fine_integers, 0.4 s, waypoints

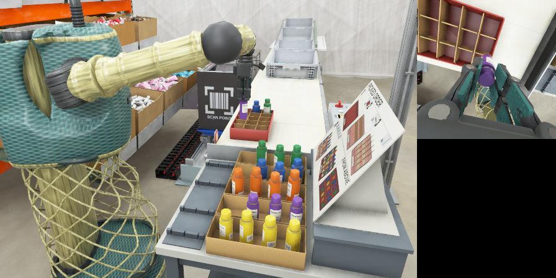R 675 125 211, -1 0 -100, -27 -96 0, 24. Base. Camera 522 -1269 631, -1 91 -41, 100 0 -2
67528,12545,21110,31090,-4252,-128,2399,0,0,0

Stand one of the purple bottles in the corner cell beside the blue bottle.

69845,27246,19905,31140,-4261,-13,0,1,2,-2
